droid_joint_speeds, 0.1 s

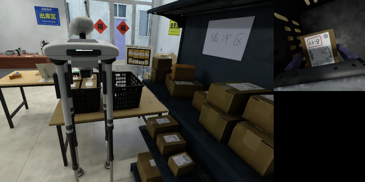R joints 3 98 127 97 102 60 -103, 663 -317 115, 26 8 -96, -3 -100 -9, 110. Torso joints 675. Base. Camera -1131 7 901, 86 -33 -39, -34 -94 5

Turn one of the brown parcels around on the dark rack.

[-0.13, 0.28, -0.20, 0.21, -0.23, 0.14, 0.09, 0.00, 0.000, 0.000, 0.000, 0.00]
